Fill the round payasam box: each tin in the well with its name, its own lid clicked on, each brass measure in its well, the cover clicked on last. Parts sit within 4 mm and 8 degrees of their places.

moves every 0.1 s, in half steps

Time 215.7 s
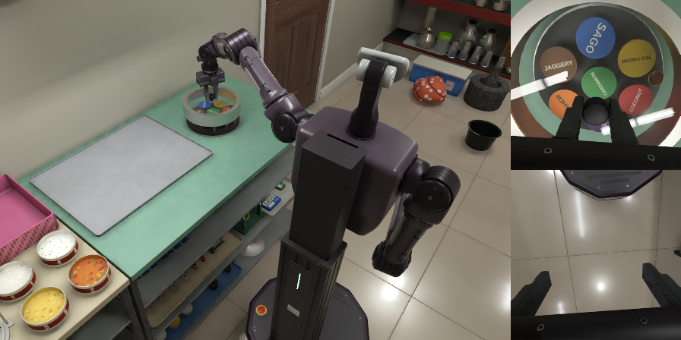C542 R642784512500600500421500561110e613754431 L462736623500600500589500546029e494641551

hold
hold
hold
L501496497
hold
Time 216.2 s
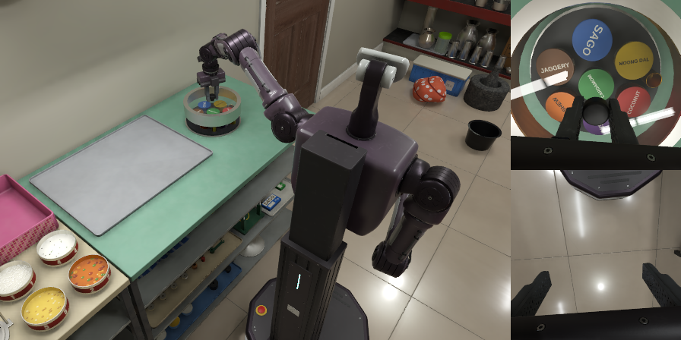C542 R642783512500600500421500561110e613754431 L462736623500600500589500546029e494642551

L501506497
L499520496
L499532496
L501534497
L501530497
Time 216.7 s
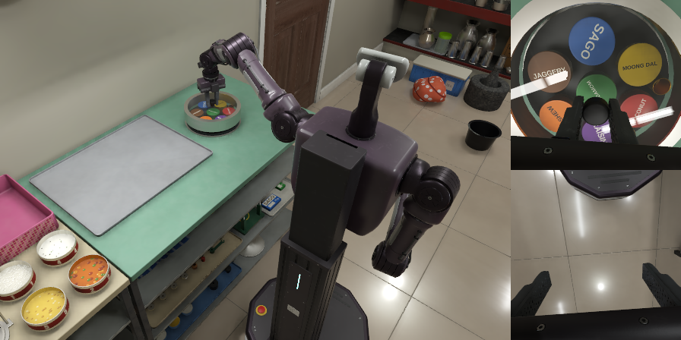C542 R642783512500600500421500561110e613754431 L462744624500600500589500546029e493645553

L500522496
L500514496
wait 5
L500494496
hold
hold
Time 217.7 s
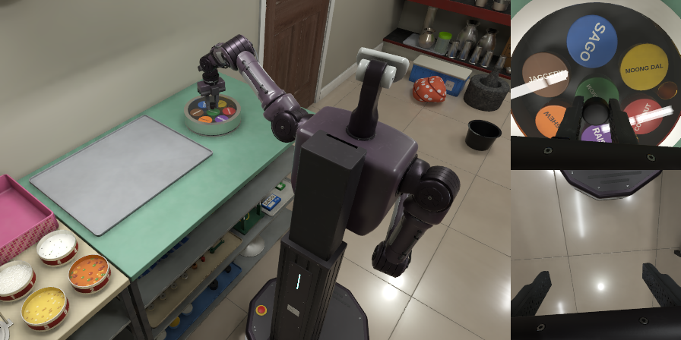C542 R642783512500600500421500561110e613754431 L462747624500600500589500546029e492647554

hold
L502506495
L500518496
L500530496
L500542496
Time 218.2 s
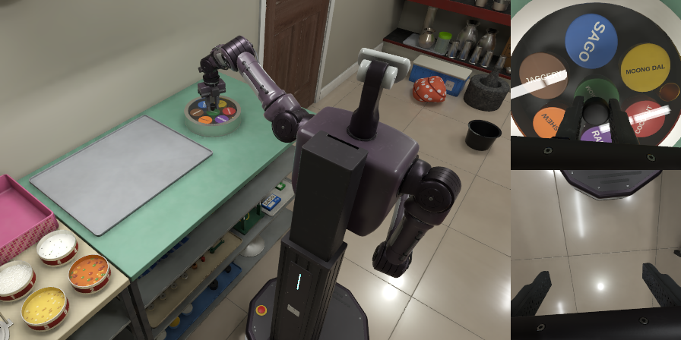C542 R642783512500600500421500561110e613754431 L462748624500600501589500546029e492648554

L500546496
hold
L498546494
L498542494
L498524494
L500504494
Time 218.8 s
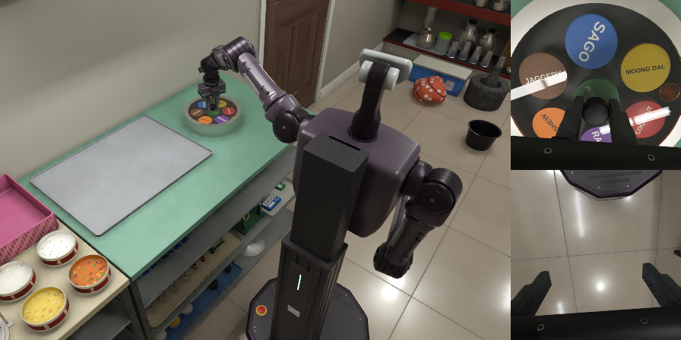C542 R642784512500600500421500561110e613754432 L462749624499600501589500546029e492649555

L500496496
L500492496
hold
hold
L501494497
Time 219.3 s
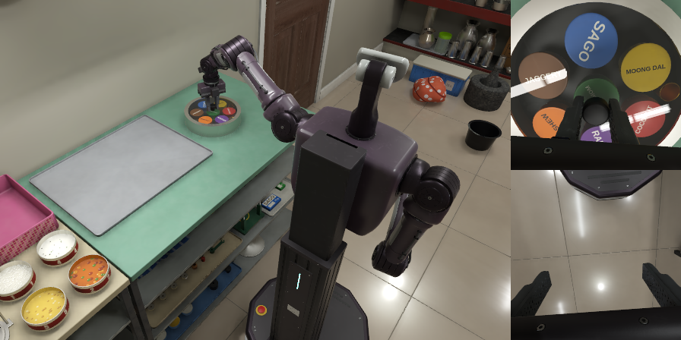C542 R642783512500600500421500561110e613754431 L462749624500600500589500546029e492648554

L501498497500500500511
hold
hold
hold
hold
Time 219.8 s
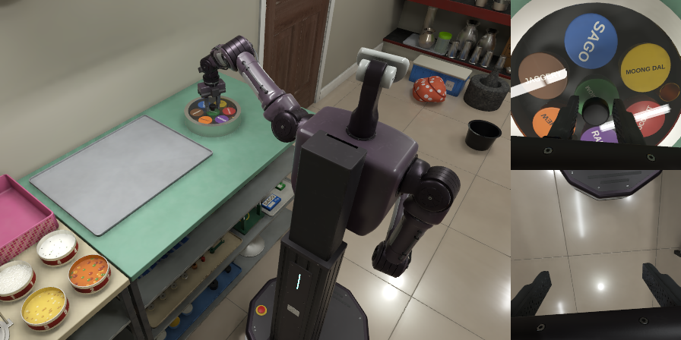C542 R642783512500600500421500561110e613754431 L462749624500600500589500546040e492648554

hold
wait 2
L502476495
L502448495500500500540
L506424489500500500540
L512412480500500500540
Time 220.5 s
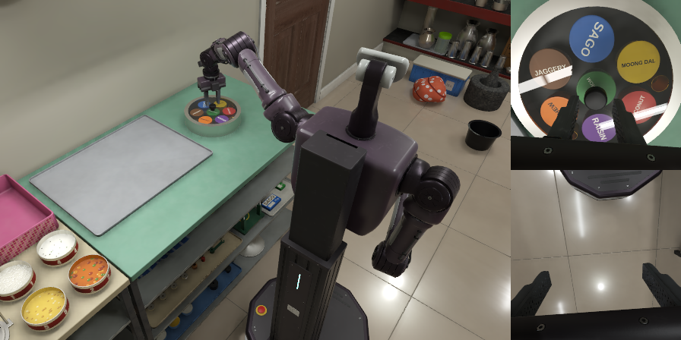C542 R642783512500600500421500561110e613754431 L463739623500600499589500546042e493642552

L522418462500500500540
L529436446500500500540
L526458450500500500539
L518474463
L510488481
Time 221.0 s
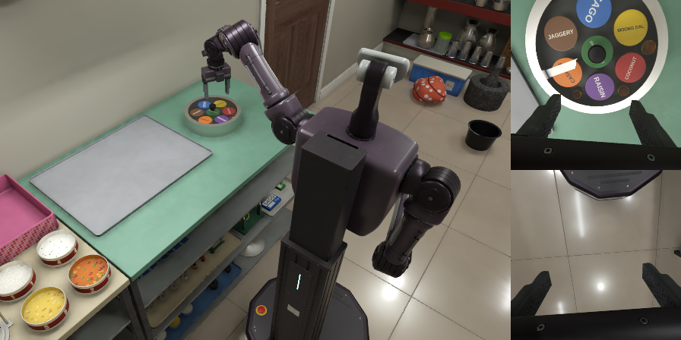C542 R642783512500600500421500561110e613754431 L468724613500600500589500546082e494629539

hold
hold
L501498497
hold
hold
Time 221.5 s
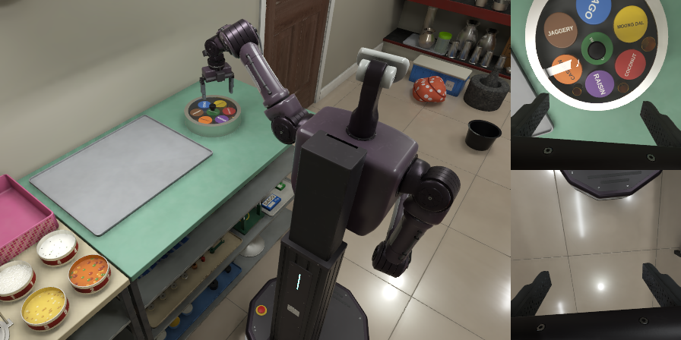C542 R642783512500600500421500561110e613754431 L469724612500600500589500546110e494629539

hold
hold
hold
hold
L501498497
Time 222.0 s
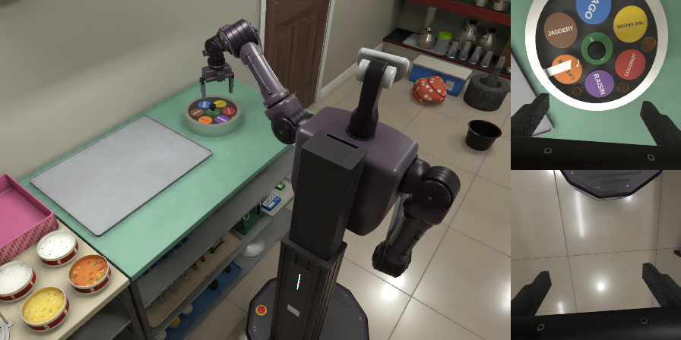C542 R642783512500600500421500561110e613754431 L469724612500600500589500546110e494629539

hold
hold
hold
hold
hold
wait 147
done
